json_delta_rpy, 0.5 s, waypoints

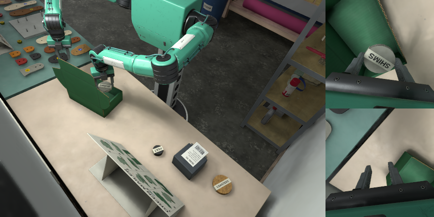R 489 -365 180, -1 -1 -100, -69 72 0, 40. L 476 -82 122, -1 2 -100, -81 59 2, 71. Base. Camera 1066 580 987, -58 -29 -76, -55 83 11

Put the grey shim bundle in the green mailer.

{"right": {"position": {"x": 0.0, "y": 0.6, "z": 0.4}}, "left": {"position": {"x": 11.4, "y": -109.9, "z": -12.0}, "rotation": {"roll": -0.5, "pitch": 0.0, "yaw": -0.1}, "grip": 0.63}}
